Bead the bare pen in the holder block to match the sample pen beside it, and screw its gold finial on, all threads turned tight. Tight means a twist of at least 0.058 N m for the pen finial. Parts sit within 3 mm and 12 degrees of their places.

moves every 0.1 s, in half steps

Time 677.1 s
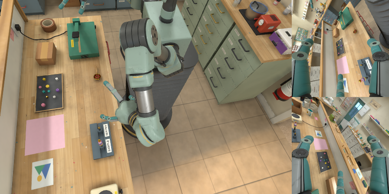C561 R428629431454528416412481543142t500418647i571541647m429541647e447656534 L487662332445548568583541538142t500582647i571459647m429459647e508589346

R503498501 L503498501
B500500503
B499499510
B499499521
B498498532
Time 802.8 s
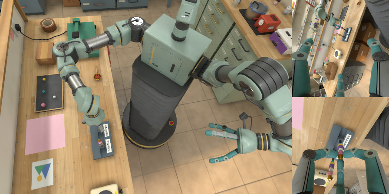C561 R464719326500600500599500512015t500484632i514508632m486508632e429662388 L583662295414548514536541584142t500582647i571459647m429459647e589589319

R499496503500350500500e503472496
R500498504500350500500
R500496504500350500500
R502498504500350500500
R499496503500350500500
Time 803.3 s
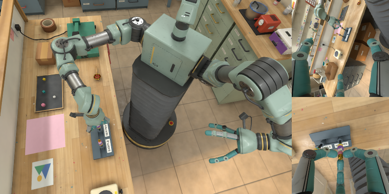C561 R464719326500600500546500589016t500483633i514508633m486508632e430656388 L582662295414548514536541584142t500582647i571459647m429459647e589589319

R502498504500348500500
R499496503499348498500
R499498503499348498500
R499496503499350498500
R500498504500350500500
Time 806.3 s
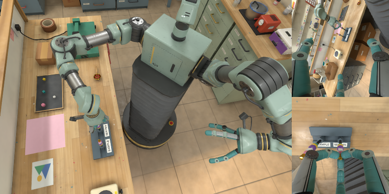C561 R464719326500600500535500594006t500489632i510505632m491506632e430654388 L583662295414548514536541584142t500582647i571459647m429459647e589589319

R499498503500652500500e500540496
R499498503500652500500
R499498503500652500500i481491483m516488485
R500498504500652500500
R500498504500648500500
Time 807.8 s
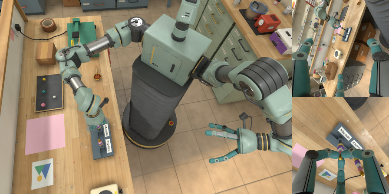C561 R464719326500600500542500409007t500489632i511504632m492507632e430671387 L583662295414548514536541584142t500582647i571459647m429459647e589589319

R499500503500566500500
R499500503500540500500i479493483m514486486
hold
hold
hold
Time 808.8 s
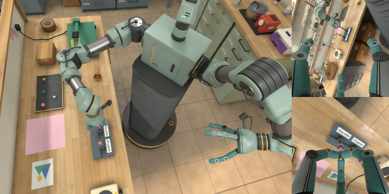C561 R464719326500600500532500405007t500489632i510504632m491507632e430673387 L583662295414548514536541584142t500582647i571459647m429459647e589589319

R499500503500432500500t500510493i483496488m512490490
R499502503500448500500t500504498i494498497m505496497
Rt500499500i501499500m501501500
Rt500498500i503500500m499502500
Rt500496500i504501500m498502500
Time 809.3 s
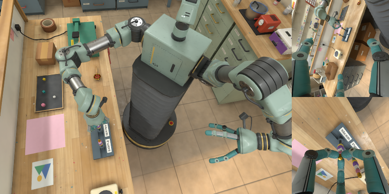C561 R464719326500600500556500417010t500487632i512505633m490508632e430670387 L583662295414548514536541584142t500582647i571459647m429459647e589589319

Rt500496500i504501500m497502500
Ri503501500
hold
R502492504t500497500i503503500m496501500
R502478504t500488501i509507500m489505500
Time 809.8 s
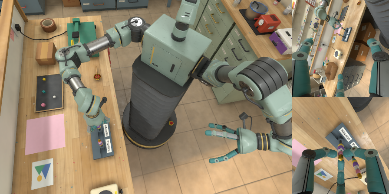C561 R464720326500600500557500418018t500483632i516507633m487510633e430670387 L582662295414548514536541584142t500582647i571459647m429459647e589589319

R501458506498498501500t500487500i511508500m487506500
R502436508489488501500t500490500
R502420514479474502500i505504500
R505414520468462502500
R507416528461452506500m499500500
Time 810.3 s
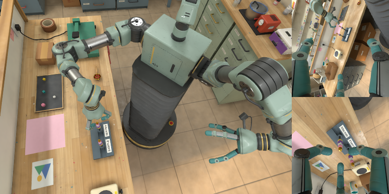C561 R464707327500599489567492426045t500470633i526515633m474516633e428665390 L583662295414548514536541584142t500582647i571459647m429459647e589589319

R510418535458448509500
R513422540459448511500e468490562
R513432540467458509500
R513446536478472506500
R510464526488484503500
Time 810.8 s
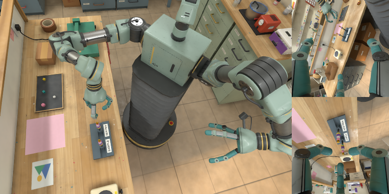C561 R467695333500595467585483450045t500469633i527515633m474515633e422662401 L582662295414548514536541584142t500582647i571459647m429459647e589589319

hold
hold
hold
hold
hold
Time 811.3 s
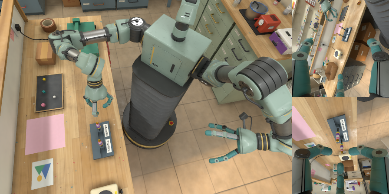C561 R467693334500594466586482452045t500469633i527515633m474515633e422661403 L582662295414548514536541584142t500582647i571459647m429459647e589589319

hold
hold
hold
hold
hold
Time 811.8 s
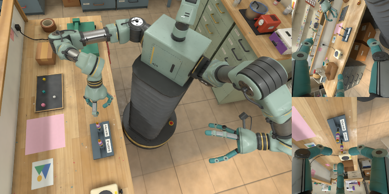C561 R467693334500594466586482452045t500469633i527515633m474515633e422661403 L582662295414548514536541584142t500582647i571459647m429459647e589589319

done
